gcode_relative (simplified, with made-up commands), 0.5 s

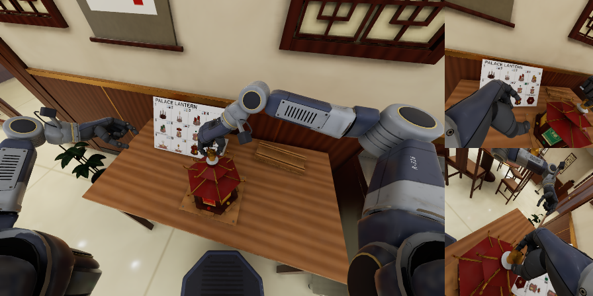R 435 41 320, 1 1 -100, 0 100 1, 15, tips 11 27 125, 18 67 125, 6 45 69, -10 41 62, -22 40 56. L 489 334 332, -11 -78 -61, -99 14 0, 33, tips 15 -14 124, 15 -80 125, 6 -43 74, -10 -40 66, -21 -39 59. Base. Camera 111 2 739, 64 0 -77, 1 -100 0

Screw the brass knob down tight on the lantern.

T1 G91 G1 X0.0 Y0.0 Z0.0 A0.0 B0.0 C0.0 S22.0
T1 M100 (thumb) -9.7 -17.9 2.5
T1 M100 (index) 4.7 16.7 3.2
T2 G91 G1 X0.0 Y0.0 Z0.0 A0.0 B0.0 C0.0 S33.3
